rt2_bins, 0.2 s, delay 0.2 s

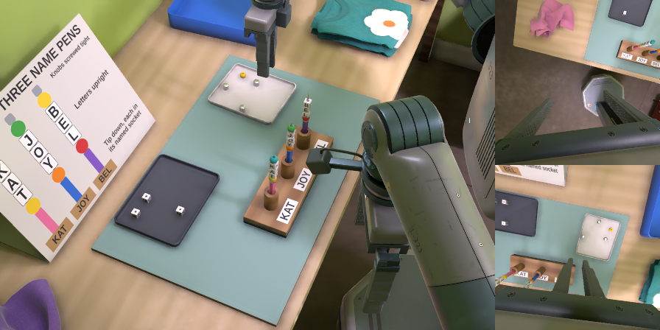R 509 -262 183, -1 1 -100, -35 -94 0, 24. L 363 299 332, 0 0 -100, 0 -100 0, 128. Base. Camera 513 771 1098, 2 -64 -77, -100 -3 0

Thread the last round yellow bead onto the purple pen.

0 139 94 100 128 128 126 208 128 128 128 128 128 128 0 128 128 128
